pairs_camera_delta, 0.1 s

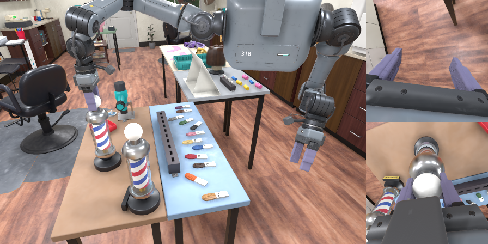R -333 -69 848, 2 87 50, -9 -50 86, 50. L 406 142 786, -27 96 12, 15 -8 99, 94. Camera 641, -2 -87 -50

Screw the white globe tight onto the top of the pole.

R: position x=+0 y=+0 z=+0 rotation rx=+0.0 ry=+0.0 rz=+0.0 grip=+21 | L: position x=+0 y=+0 z=+0 rotation rx=+0.1 ry=+0.0 rz=+0.0
